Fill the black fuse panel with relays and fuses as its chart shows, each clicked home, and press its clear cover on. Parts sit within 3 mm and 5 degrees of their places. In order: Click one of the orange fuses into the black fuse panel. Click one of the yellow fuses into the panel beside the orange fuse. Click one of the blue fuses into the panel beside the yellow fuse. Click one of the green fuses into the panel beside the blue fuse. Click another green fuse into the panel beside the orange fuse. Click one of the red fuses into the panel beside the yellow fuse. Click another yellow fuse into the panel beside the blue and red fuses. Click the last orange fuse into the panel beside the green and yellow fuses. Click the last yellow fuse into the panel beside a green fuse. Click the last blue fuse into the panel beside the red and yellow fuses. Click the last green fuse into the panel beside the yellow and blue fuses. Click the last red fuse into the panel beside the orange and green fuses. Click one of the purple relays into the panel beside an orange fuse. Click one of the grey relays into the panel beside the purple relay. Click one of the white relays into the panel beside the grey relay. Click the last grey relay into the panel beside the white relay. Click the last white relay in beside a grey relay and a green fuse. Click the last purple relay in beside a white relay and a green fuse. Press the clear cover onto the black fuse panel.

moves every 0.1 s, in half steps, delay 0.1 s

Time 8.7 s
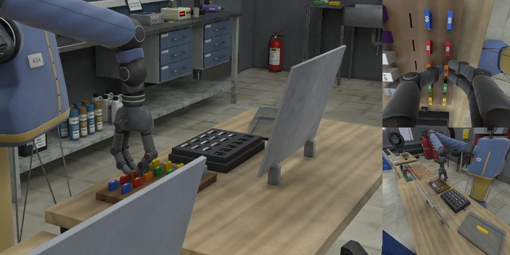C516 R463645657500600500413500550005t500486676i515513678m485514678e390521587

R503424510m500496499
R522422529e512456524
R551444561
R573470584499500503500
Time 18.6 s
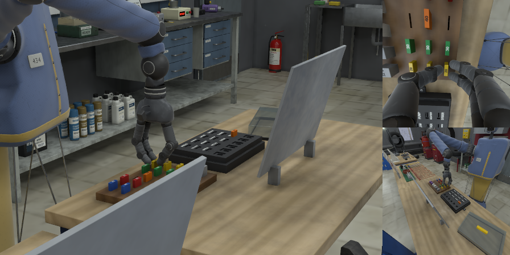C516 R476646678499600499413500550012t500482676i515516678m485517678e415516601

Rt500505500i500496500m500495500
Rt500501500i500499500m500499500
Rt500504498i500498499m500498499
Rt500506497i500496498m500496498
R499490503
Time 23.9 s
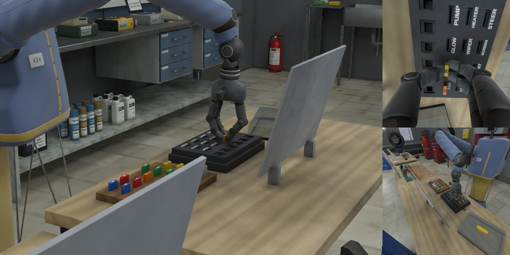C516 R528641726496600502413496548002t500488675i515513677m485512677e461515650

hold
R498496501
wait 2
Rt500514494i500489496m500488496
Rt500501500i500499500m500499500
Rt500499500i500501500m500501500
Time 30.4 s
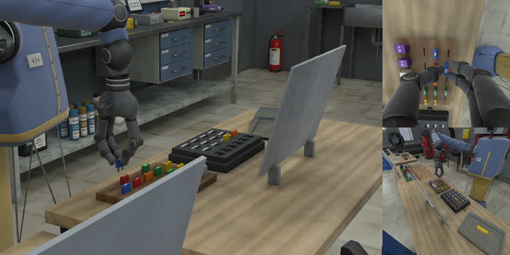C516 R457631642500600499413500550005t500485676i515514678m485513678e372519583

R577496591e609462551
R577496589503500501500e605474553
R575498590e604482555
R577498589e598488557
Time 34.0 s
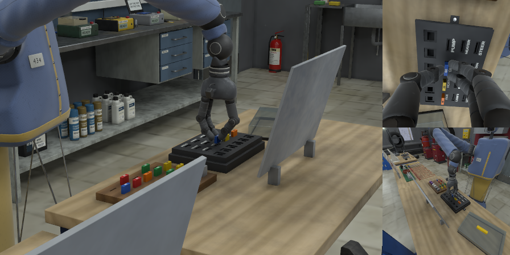C516 R521638713499600500412499547005t500485676i515513678m485513678e451510640

hold
R499500503
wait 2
R499504503t500507497i500493498m500494498
R499508503t500516493i500487495m500487495
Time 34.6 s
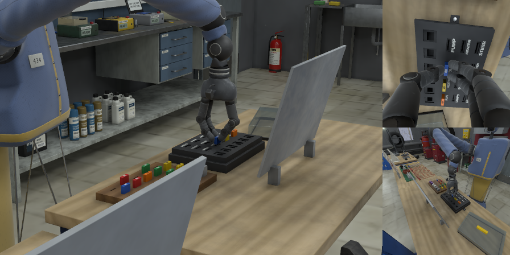C516 R521638713499600500412499547005t500486676i515513678m485513678e452510639

R499512503t500525487i500479491m500479491
R499514503t500527486i500478490m500478490
R499514503
R498516501i500478489
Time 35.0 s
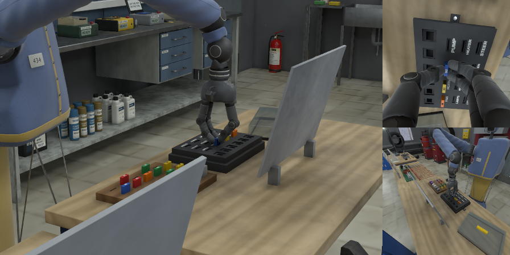C516 R521640714499600500412499547003t500487675i515513677m485512678e452511639

hold
hold
R499500503
R499496503
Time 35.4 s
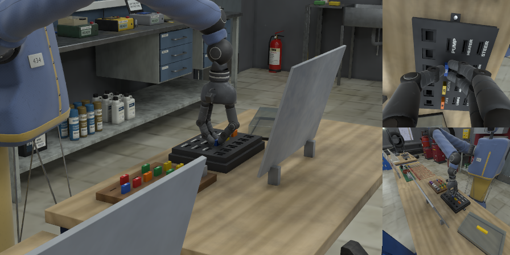C516 R521641714499600500411499547002t500487675i515512677m485512678e453512639

R499494503
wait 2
Rt500514494i500489495m500489495
Rt500501500i500499500m500499500
R499496503t500499500i500501500m500501500
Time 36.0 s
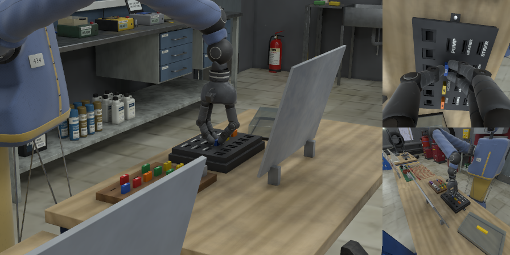C516 R521641714499600500412499547004t500487676i515513677m485512678e452512639

Rt500498500i500502500m500502500
Rt500498499
hold
Rm500501500
Rt500501500
R497498503t500501500
R497496503
R496488501
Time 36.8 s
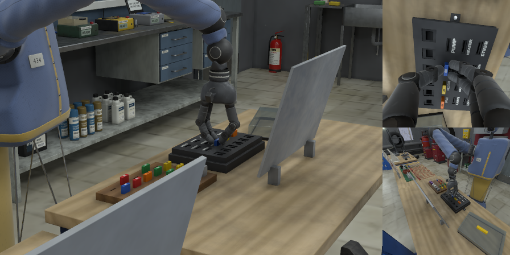C516 R521641714499600500411499547009t500484676i515515678m485515678e452512639

R494472500
R479466486e479478486
R452470461t500499500m500502500
R428480439i500501500
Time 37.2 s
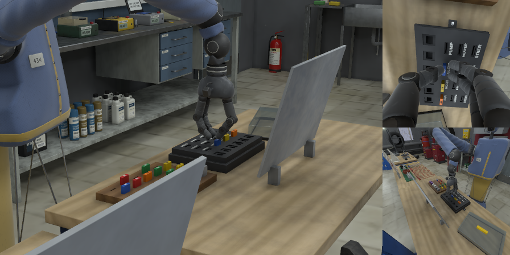C516 R518636711499600500411499547009t500484676i515515678m485515678e450509638

R416492426t500498501
R410496422498502501500e425500421
R410498422e419500425
R411498423499504503500i500501500e415504424
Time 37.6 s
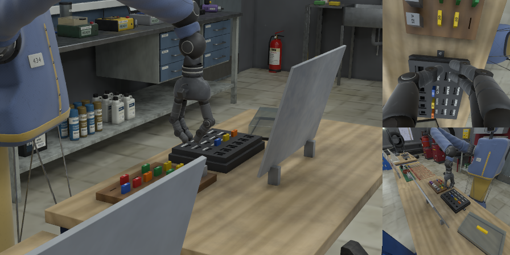C516 R499634694500600500412500547012t500482676i515516678m485517678e434507621

R408498422499504503500e411510423
R408500420e404514423
R408502422499502503500e404522428
R422514434e420528441
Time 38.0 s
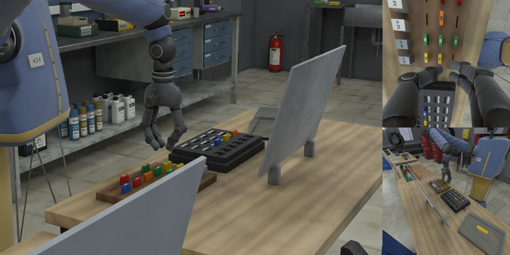C516 R479634677500600500413500549013t500482677i515517678m485517678e413508604

R448534456e454532460
R474542477e485530478
R489534493e501524489
R496522501e505516494
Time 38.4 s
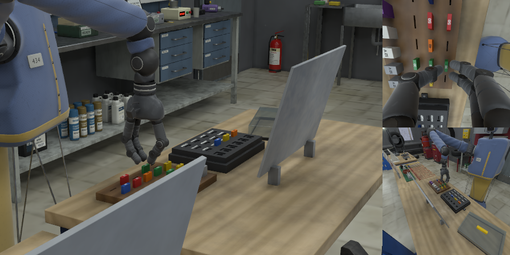C516 R470642668499600500413499549013t500482677i515517678m485517678e402514595

R499514503
R499508503
R498504501
hold
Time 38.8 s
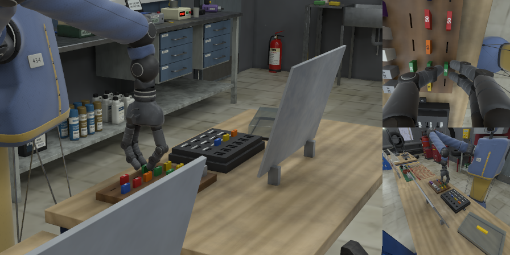C516 R469645668499600499413499549013t500482677i515517678m485517678e403516594

hold
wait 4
Rt500505500i500496500m500494499
hold
Rt500505500i500496500m500494500
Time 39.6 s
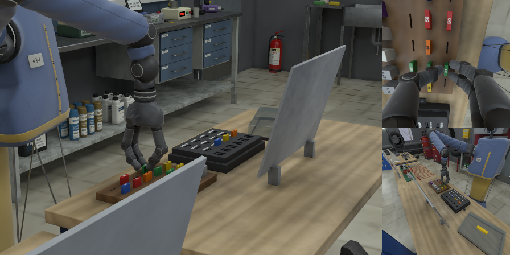C516 R469645667499600499413499549008t500484677i515515678m485514678e403517594

Rt500501500i500501500m500499500
Rt500504498i500498499m500498499
Rt500506497i500496498m500496498
R499490503
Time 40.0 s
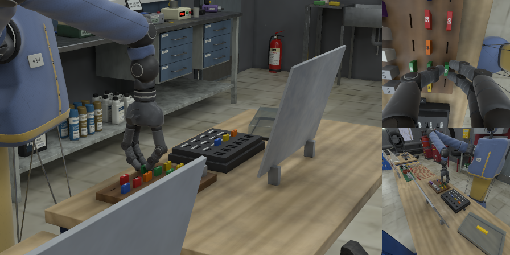C516 R469645668499600499413499549006t500486677i515515678m485513678e403517594

R499476503t500506498i500495499m500495498
R504452507
R512428513e488466510
R533430531e514460525
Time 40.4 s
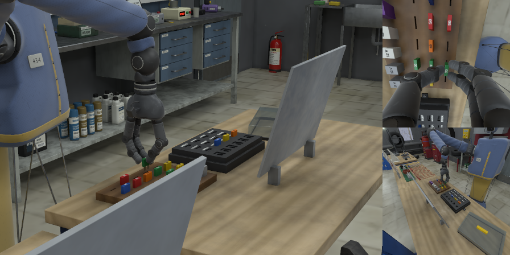C516 R470638668499600499413499549005t500486677i515514678m485513678e402514595

R565454553e559466546
R589480568501500502500e589478562
R597492574501500504500e596490566
R595496575e593498567
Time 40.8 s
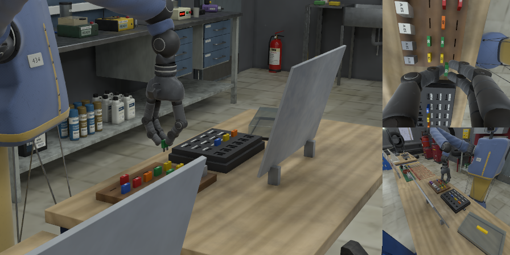C516 R486630679498600500413498550005t500486677i515514678m485513678e413506605

R593496575502500499500e587500569
R585498569e578504566
R576504562e569510560
R562508550e554514546
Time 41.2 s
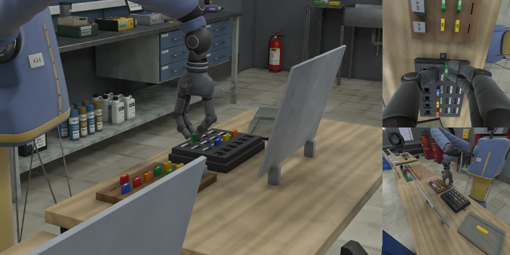C516 R505630695496600500413497550005t500486677i515514678m485513678e433505621

R540514533e538516528
R521514519e523516512
R507512508e511514503
R501510504
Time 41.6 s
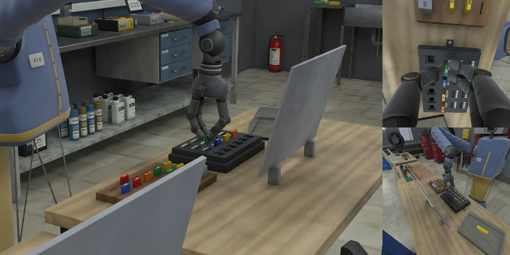C516 R514634701497600500413497550005t500486677i515514678m485513678e442507629

R501506504
R499502503
R499500503
hold
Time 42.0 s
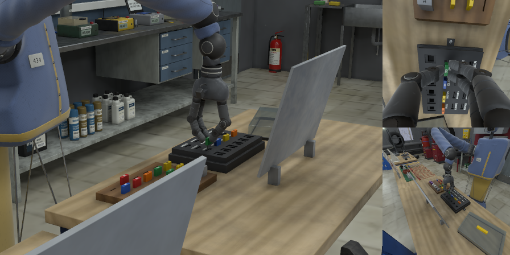C516 R514635701497600501413497550005t500486677i515514678m485513678e443508629

R499498503
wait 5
R499502503501496504500
R499504503502490508500
R501506502
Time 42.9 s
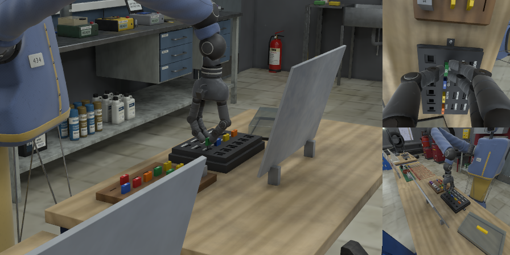C516 R514636701496600501413496549005t500486677i515514678m485513678e443509630

R499506503
R497504503
R499502503
R499502503
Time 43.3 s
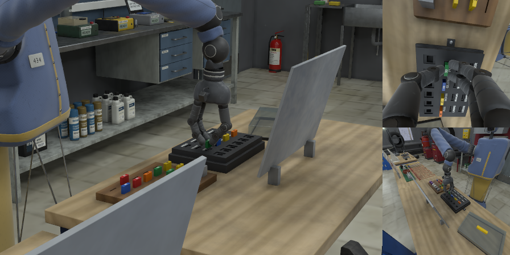C516 R514637701494600502411494546005t500486677i515514678m485513678e444510630

R499502503
hold
R499500503
hold
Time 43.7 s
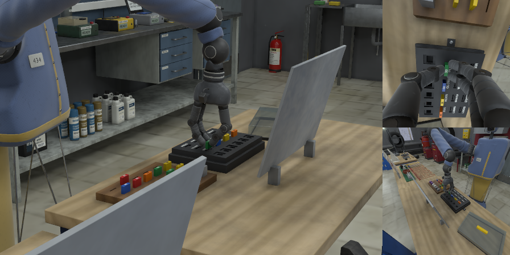C516 R514638701494600502411494546005t500486677i515514678m485513678e445510630

hold
R499504503t500508497i500493497m500493498
R499508503t500516492i500486494m500487494
R496512501t500526486i500479490m500479490
R496514501t500527485i500478489m500478489
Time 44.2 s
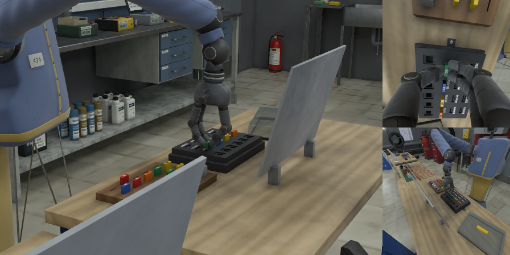C516 R514639701494600502411494546003t500487676i515513677m485512678e445511630

R499514503
R499516503i500478490
hold
R498506501
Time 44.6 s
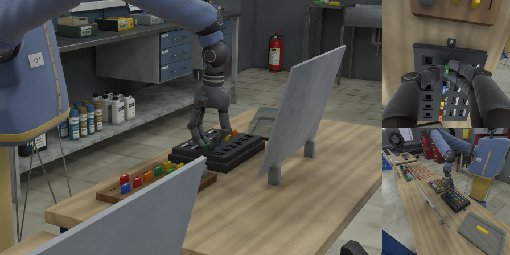C516 R514641701494600502411494546002t500488675i515513677m485512677e446512630

R498498501
R498494501
R499494503
hold
hold
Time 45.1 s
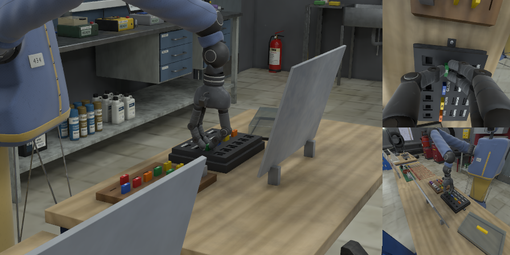C516 R514641701494600502411494546002t500488675i515513677m485512677e446512630

Rt500514494i500489496m500489496
R497494503t500501500i500499500m500499500
Rt500499500i500501500m500501500
Rt500498499i500502499m500502499
Ri500502499
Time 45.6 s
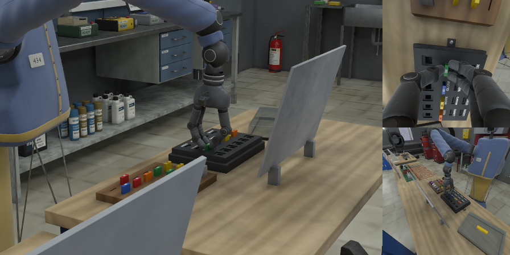C516 R514641701494600502411494546007t500485676i515515678m485514678e445512630

hold
Ri500500501m500501500
Ri500499500
R496488501i500499500
R494474502t500501500e491486499
R481466485e474478485
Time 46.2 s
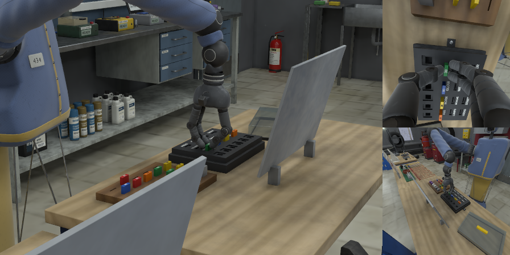C516 R514640701494600502411494546009t500484676i515515677m485515677e445512630

R458472459t500499500
R437480434t500498501i500501501m500501501
R424492421499502498500m500502501
R421498416499504496500t500498501e414504422
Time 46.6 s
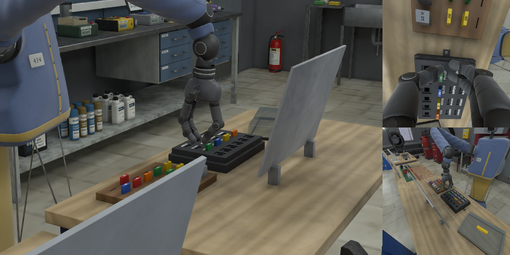C516 R506634693494600502411494546009t500484676i515516677m485515677e435508621

R419498417496506495500i500501500e409504426
R420498419496506495500e406510429
R420504419497504497500e405520432
R435516433e426526444
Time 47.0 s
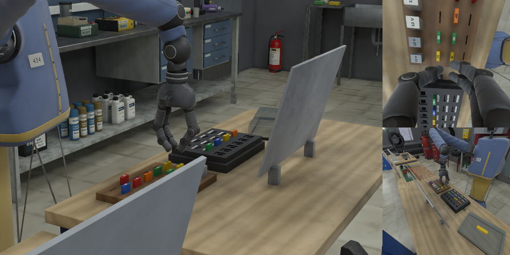C516 R488634674499600500413499549012t500482677i515517678m485516678e414509604

R457536457
R481540481
R494534495
R498522501
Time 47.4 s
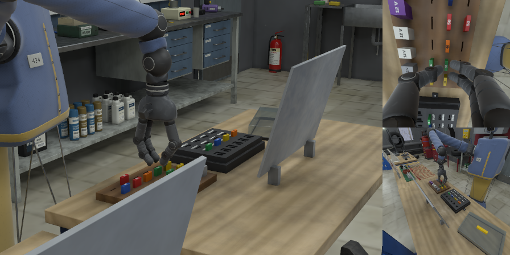C516 R478641663500600500413500550012t500482677i515517678m485516678e404514596

R499510503
R497504503
R497502503
R499502503
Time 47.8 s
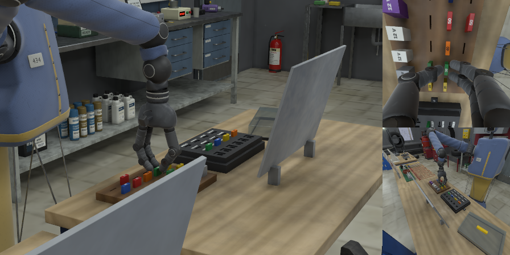C516 R478645663499600500413499550012t500482677i515517678m485516678e405516595

hold
hold
hold
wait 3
Rt500505500i500495500m500495500
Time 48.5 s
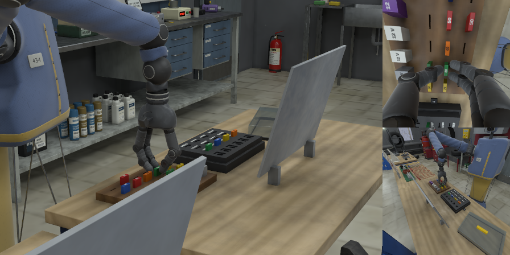C516 R478645663499600500413499550012t500482677i515517678m485516678e405517595

hold
Rt500505500i500495500m500495500
Rt500501500i500499500m500499500
Rt500504498i500497499m500497499
Rt500506497i500495498m500496498
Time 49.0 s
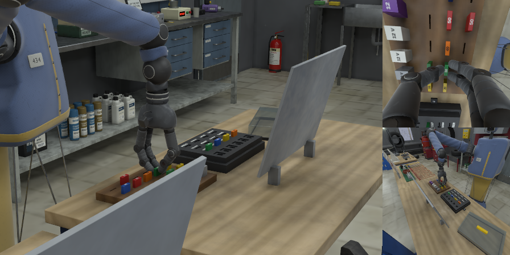C516 R478645663499600500413499550006t500485677i515514679m485513679e405517595

R499490503
R499476503t500507498i500494498m500495498
R501454508e489476506
R505430517e490462514
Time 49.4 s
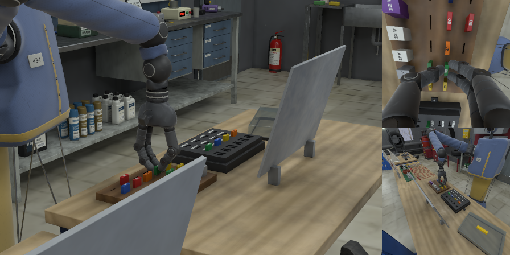C516 R478643663499600500413500550005t500486677i515514678m485513678e404516595

R521428540e515462527
R544452572e557468547
R559480594e587478563
R562494604e593488569
